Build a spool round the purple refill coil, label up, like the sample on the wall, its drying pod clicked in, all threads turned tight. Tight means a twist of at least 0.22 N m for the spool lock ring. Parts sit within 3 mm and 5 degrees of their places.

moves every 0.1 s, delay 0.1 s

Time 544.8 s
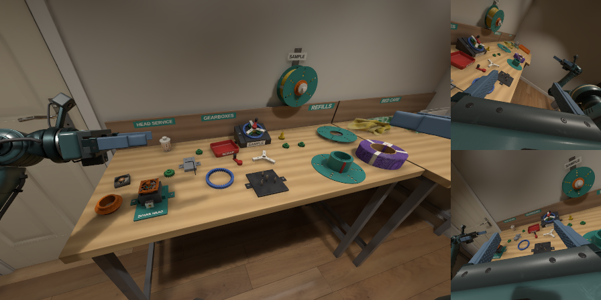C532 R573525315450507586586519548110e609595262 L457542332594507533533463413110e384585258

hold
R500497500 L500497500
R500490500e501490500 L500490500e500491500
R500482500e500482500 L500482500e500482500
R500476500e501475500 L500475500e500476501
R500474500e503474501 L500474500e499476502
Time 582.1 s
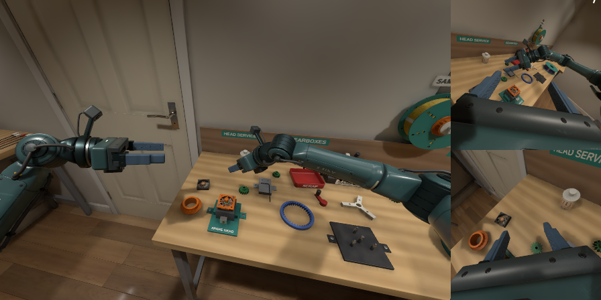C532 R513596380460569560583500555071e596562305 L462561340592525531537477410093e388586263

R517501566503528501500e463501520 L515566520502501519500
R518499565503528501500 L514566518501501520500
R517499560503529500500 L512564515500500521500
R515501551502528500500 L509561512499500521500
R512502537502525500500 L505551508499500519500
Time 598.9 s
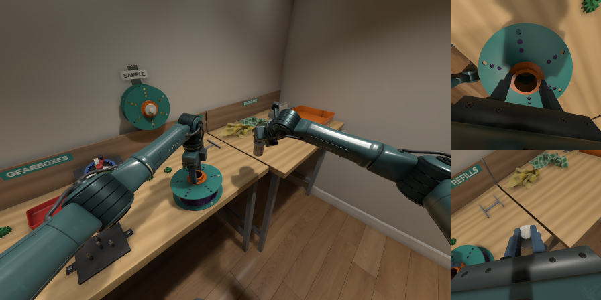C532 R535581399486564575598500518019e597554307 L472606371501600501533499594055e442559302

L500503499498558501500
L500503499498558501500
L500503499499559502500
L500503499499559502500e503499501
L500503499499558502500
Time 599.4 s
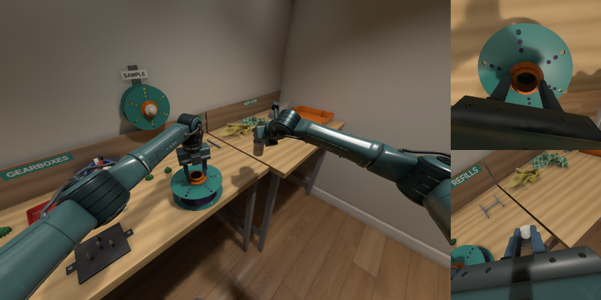C532 R535581399486564575598500518019e597554307 L472606372501600501596498528055e441558303

L500503499499558502500
L500503499499558502500
L500503499499559502500
L500503500500558502500
L500503500500559502500
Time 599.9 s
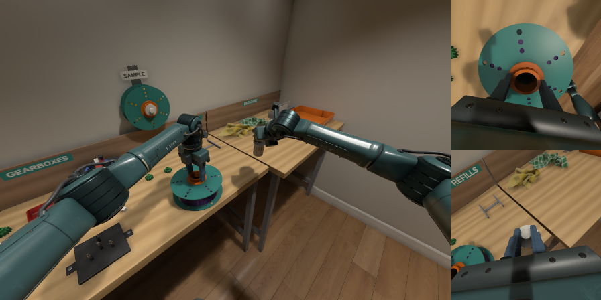C532 R535581399486564575598500518019e597554307 L472606371501600500566499424055e441556303

L500503500500558501500
L500503500500558501500
L500503500500557501500
L500503500500551501500e499503499
L500503500500541500500
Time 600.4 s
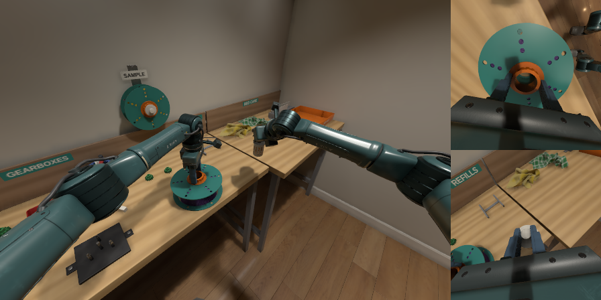C532 R535581399486564575598500518019e597554307 L472607371500600500479500402055e441555303

L500502499500524500500
hold
L500502500500502500500
hold
hold
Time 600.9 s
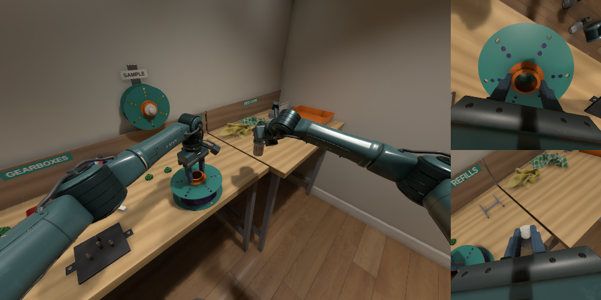C532 R535581399486564575598500518019e597553307 L472606371500600500444500417055e440555303

L500502500500500500510
hold
hold
hold
L499500500500498500500
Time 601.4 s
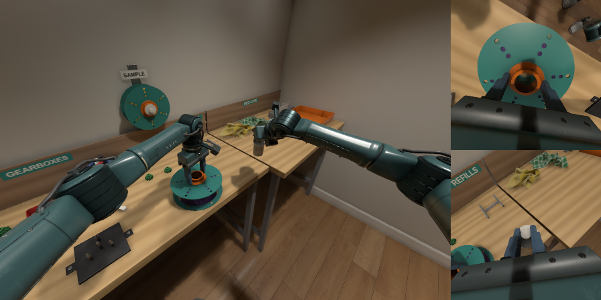C532 R535581399486564575598500518019e597553307 L472607371500600500444500417065e440555303

L500500500500485500500
L500500500500470500500
L500500499500457500500
L500500499501448500500
L500500500501443500500
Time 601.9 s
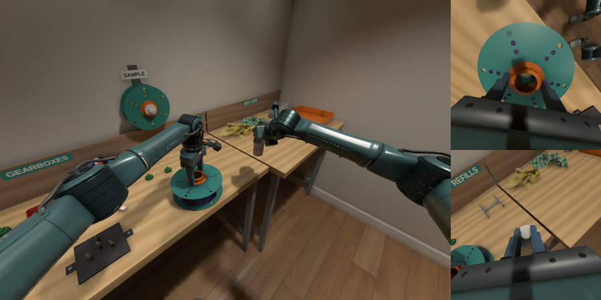C532 R535581399486564575598500518019e597553307 L472607371500600500488500401065e440556303

L500500500501442500500
L501500500500442500500
L500500500500443500500
L500500500501442500500e502505499
L500500500501442500500
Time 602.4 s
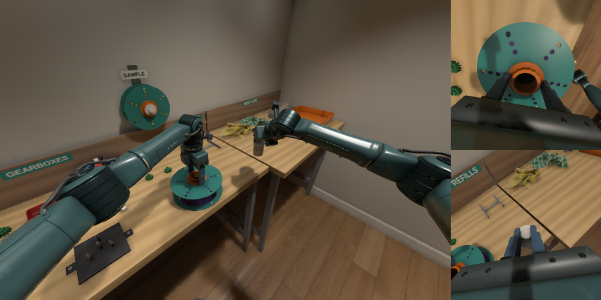C532 R535581399486564575598500518019e597553307 L472607371500600500580500440065e441557303

L500500500501443500500
L500500500501442500500
L500500500501443500500
L500500500500442500500
L500500500500442500500
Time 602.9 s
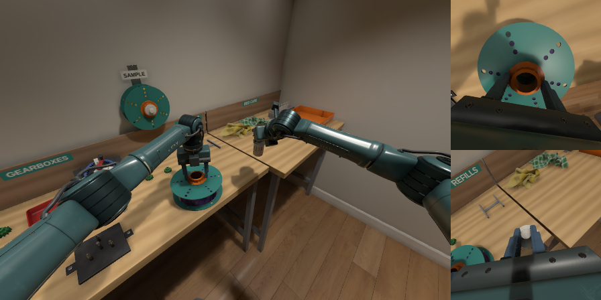C532 R535581399486564575598500518019e597554307 L472607371500600500592500539065e442558302

L501500500501442500500e504505499
L500500500501442500500
L500500500501443500500
L500500500501443500500
L500500500500444500500
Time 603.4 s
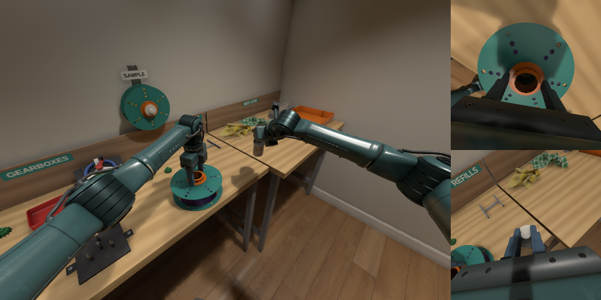C532 R535581399486564575598500518019e597554307 L472607371500600500523500597065e443560302

L500500500500451500500
L500500500500460500478
L501500499501477500500
hold
L500500500500499500500
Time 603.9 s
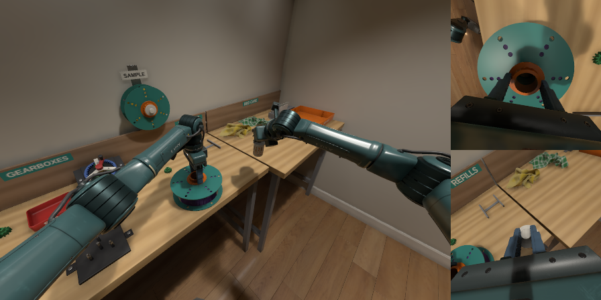C532 R535581399486564575598500518019e597554307 L472607371500600500447500585056e444561302

L500500500500503500500
L500500500500515500500
L500500500499530500500
L500500500499544500500
L499500500499553500500
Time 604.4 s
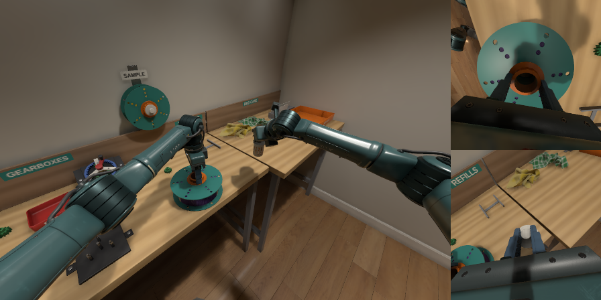C532 R535581399486564575598500518019e597554307 L472607371500600500474500597055e443561302

L499500500499556500500e499500500
L499500500499557500500
L500500500499557501500
L500500500499559501500
L500500500498558501500
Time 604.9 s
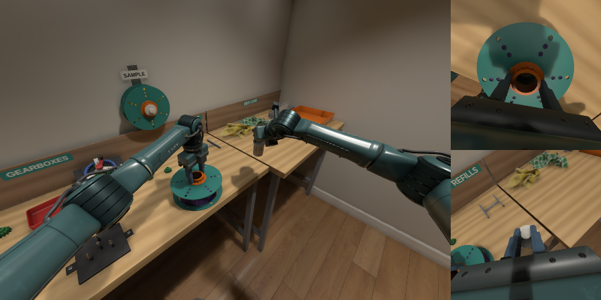C532 R535581399486564575598500518019e597554307 L472607371501600501569499573055e442560302

L500500500499558502500
L500500499499558502500
L500500499499558502500
L500500499499557502500
L500500499500557502500
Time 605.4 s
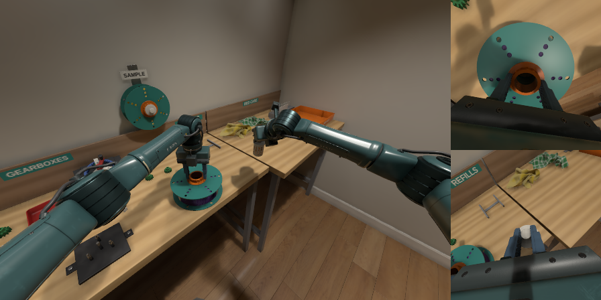C532 R535581399486564575598500518019e597554307 L472607371501600500597499477055e441557303

L500500499500557502500
L500500500500558501500
L500500500500558501500
L500500500500559501500e501501500
L500501500500558501500
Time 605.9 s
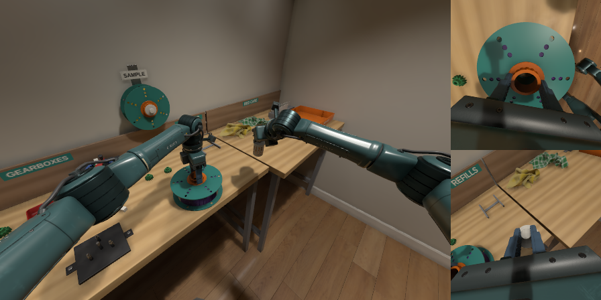C532 R535581399486564575598500518019e597554307 L472607371501600500539499408055e441556303

L500500500500556500500
L500500500500549500500
L500500500500540500510
L500500500500523500500
hold
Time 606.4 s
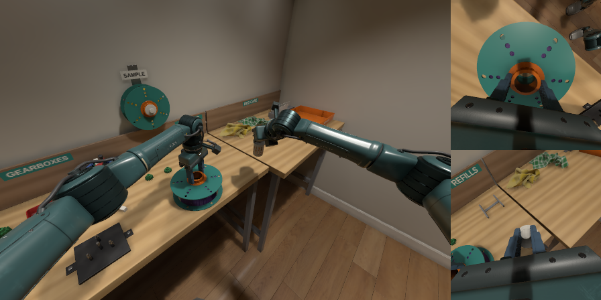C532 R535581399486564575598500518019e597554307 L472607371500600500446500416060e440556303

L500500500500501500500
L500500500500497500500
L500500500500485500500
L500500500500470500500
L500500500500456500500
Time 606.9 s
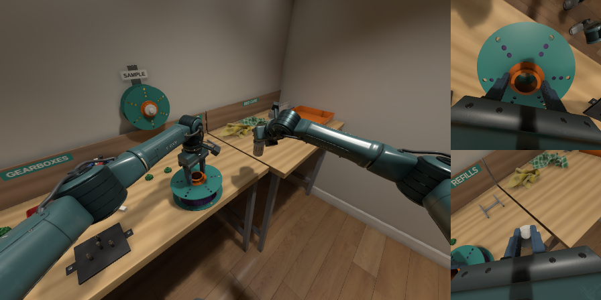C532 R535581399486564575598500518019e597554307 L472607371500600500456500410065e440556303

L500501500500447500500
L500501500501444500500
L500500500501443500500
L499499500501443500500
L500500500501442500500e502506499
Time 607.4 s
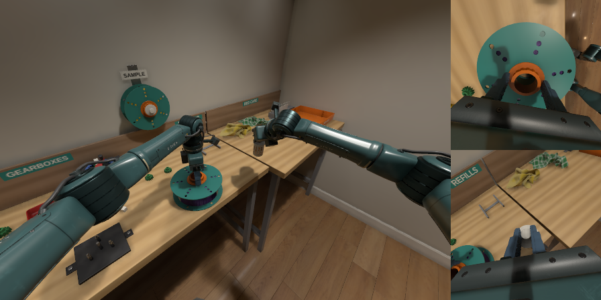C532 R535581399486564575598500518019e597554307 L472608371500600500549500413065e441556303

L500500500501443500500
L500500500501442500500
L500500500501443500500
L501500499501443499500
L501500500500443499500
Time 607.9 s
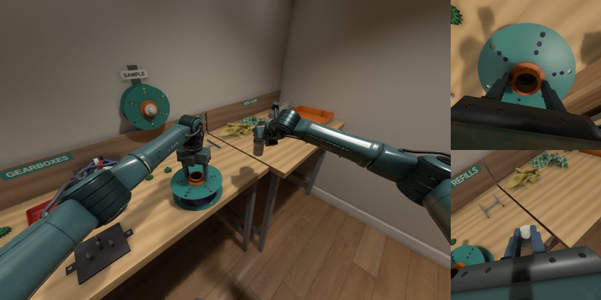C532 R535581399486564575598500518019e597553307 L472607371500600500600500498065e441559302

L499500500500442500500
L500500500500443500500
L500500500501443500500
L500500500501442500500e504505500
L500500500500442500500
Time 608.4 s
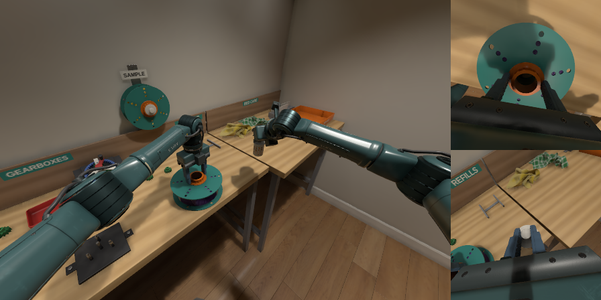C532 R535581399486564575598500518019e597553307 L472607371500600500561500580065e442559302

L501500499500443500500
L500500500501444500500
L500500500501450500500
L499500500500460500478
L500500500500478500500
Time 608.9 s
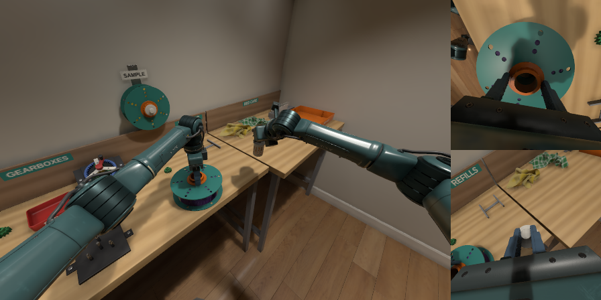C532 R535581399486564575598500518019e597554307 L472608371500600500459500591065e444561302

L500500500500492500500
L500500500500499500500
hold
hold
L500502500500508500500
L500504500500521500500
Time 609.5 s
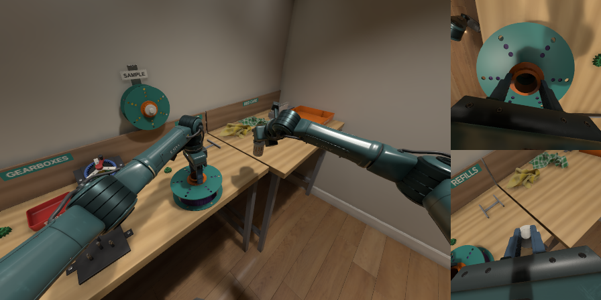C532 R535581399486564575598500518019e597554307 L472608371500600500448500586056e444561302

L500507500500534500500
L500510500499543500500
L500512500499548500500
L500512500499550500500
L500512500499551501500
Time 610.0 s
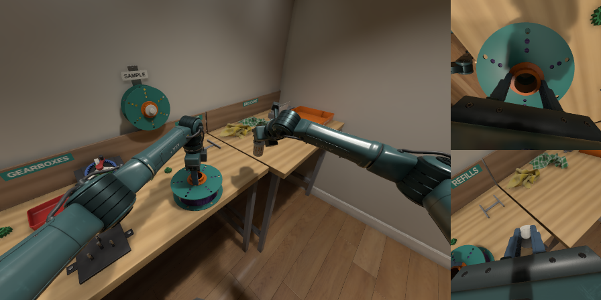C532 R535581400486564576598500518019e597554307 L472608372500600501515499599056e443560303

L500512500499550501500
L500512500499550501500
L500512500498550500500
L500512500498550501500
L500512500498551501500
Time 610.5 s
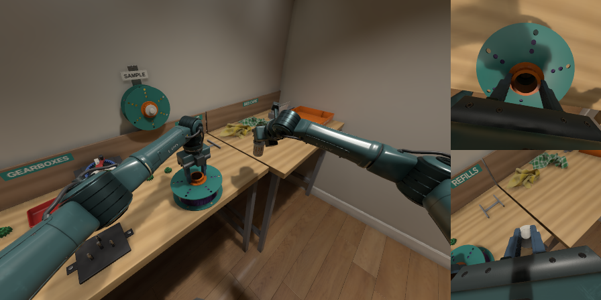C532 R535581400486564576598500518019e597554307 L472608372500600501586499551056e442559303

L500512500499550501500
L500512500499549501500
L499511500499551501500
L499511500499550501500
L499511500498550501500
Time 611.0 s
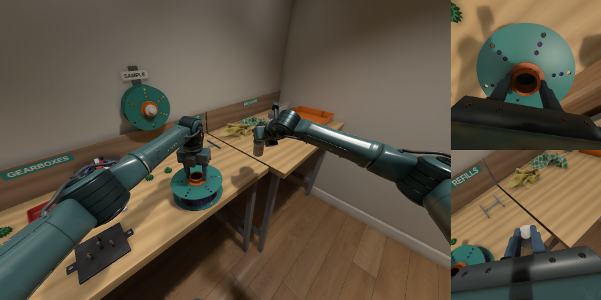C532 R535581400486564576598500518019e597554307 L472608372501600501593500464056e440557303

L499511500499550501500
L499511500499549501500
L499511500499550501500
L499511500499546501500
L499511500499539501500
